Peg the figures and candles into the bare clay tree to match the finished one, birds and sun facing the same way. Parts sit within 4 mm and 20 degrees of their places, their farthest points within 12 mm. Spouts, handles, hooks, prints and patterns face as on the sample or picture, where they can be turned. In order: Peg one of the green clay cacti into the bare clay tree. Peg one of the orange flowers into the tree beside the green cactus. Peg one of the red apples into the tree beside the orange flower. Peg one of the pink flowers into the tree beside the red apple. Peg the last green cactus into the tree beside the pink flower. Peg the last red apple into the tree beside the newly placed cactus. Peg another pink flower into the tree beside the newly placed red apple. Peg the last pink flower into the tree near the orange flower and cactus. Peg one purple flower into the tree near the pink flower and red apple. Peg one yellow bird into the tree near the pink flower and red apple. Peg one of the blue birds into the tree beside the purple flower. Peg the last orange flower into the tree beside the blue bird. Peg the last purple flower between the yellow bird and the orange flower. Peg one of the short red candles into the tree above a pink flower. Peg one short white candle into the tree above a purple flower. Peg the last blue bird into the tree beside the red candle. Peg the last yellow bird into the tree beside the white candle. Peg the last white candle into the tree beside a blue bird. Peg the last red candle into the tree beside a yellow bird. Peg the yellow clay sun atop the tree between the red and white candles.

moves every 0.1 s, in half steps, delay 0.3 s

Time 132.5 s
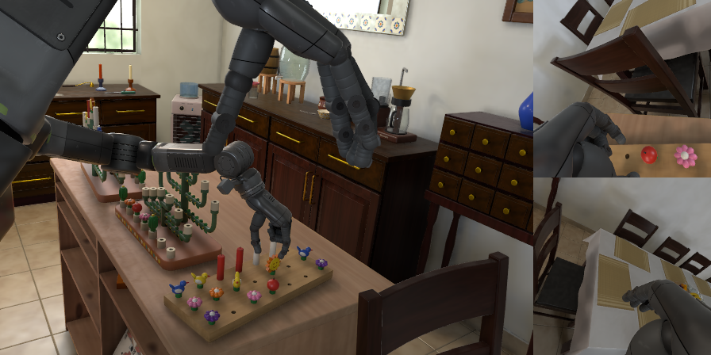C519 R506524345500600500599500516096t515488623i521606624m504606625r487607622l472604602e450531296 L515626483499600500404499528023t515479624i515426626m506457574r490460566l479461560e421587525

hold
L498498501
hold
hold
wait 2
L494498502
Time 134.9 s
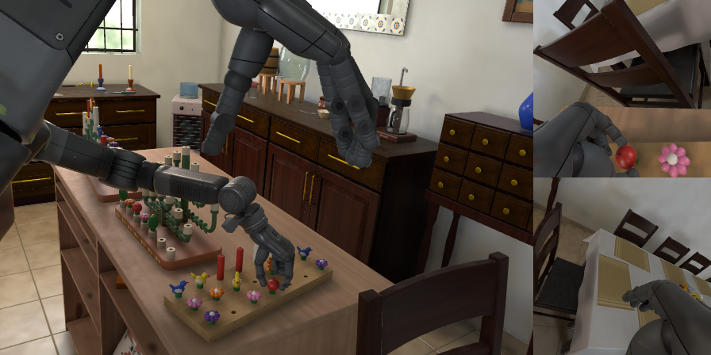C519 R505524345500600500599500516096t515488623i521606624m504606625r487607622l472604602e450531296 L517645482500600500404500528016t515475624i515432625m506457574r490460566l479461560e422595519

L498484501t500495499i500505499m500500499r500500499l500500499
L498470501t500491498i501509498m500500497r500500497l500500497
L496454502t501489497i502511497l501500497
L491448504m500500497r500500497
L475440513t501488497i502512497m500500497r500500497l501499497e486470528
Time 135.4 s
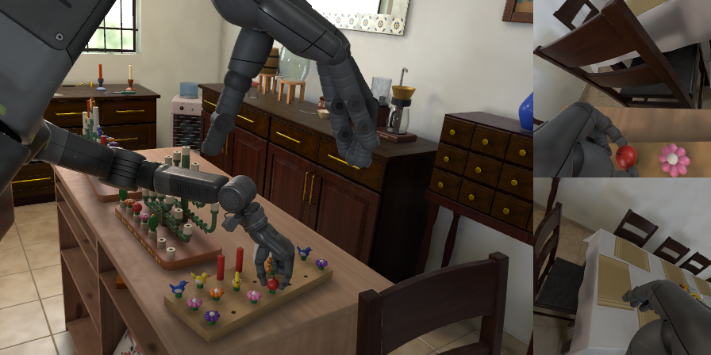C519 R505524345500600500599500516096t515488623i521606624m504606625r487607622l472604602e450531296 L517643482500600500404500528013t515473625i515433625m506457574r490460565l479461559e422595519

L458438525500502500500i501512497m500500497
L438434538500504500500m500500497r500500497
L422436547498508501500m500500497r500499497l500500498
L414438552498510501500
L409446552500512500500m500500497r500499497l500500498
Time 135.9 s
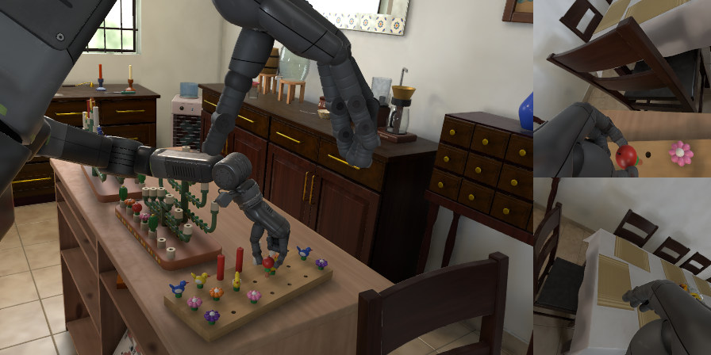C519 R505524345500600500599500516096t515488623i521606624m504606625r487607622l472604602e450531296 L512630485500600500404500528012t515472624i516435625m506457569r490460561l479460555e420589524

L405456556501514502500
L401466558501516502500
L402478560499516503500m500499498r500499499l500499499
L400486561498516501500
L399494563498516501500
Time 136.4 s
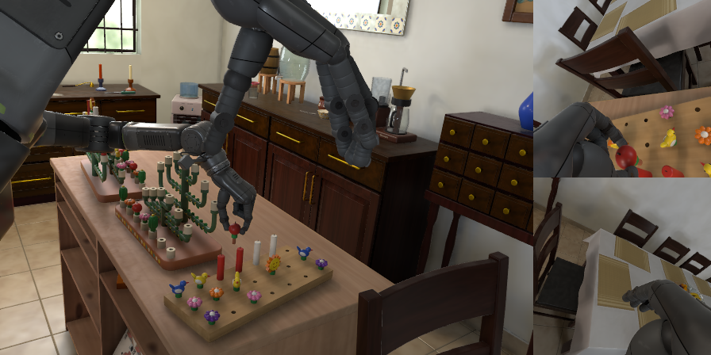C519 R505524345500600500599500516096t515488623i521606624m504606625r487607622l472604602e450531296 L491617498500600501407500537012t515472624i515435625m506457565r490459557l479460552e400580537

L398500561500516500500m500499499r499499499l500499499
L404512559500514500500
L405526558501512502500
L413540555499508503500
L421550549498506501500
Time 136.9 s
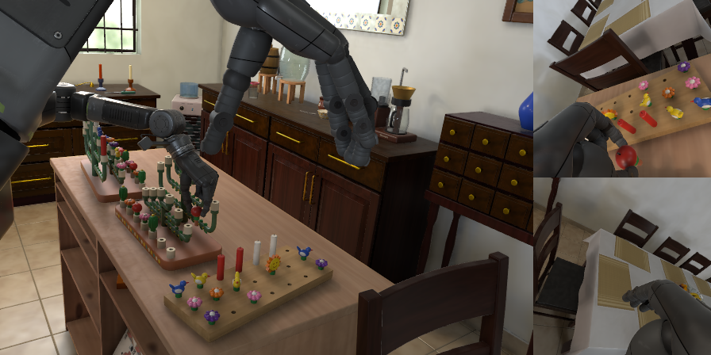C519 R505524345500600500599500516096t515488623i521606624m504606625r487607622l472604602e451531296 L467615513501600500413500549013t515472624i515435625m506455563r490458556l478459551e374562544

L438554538
L454552529
L470544517
L484532509
L496518502
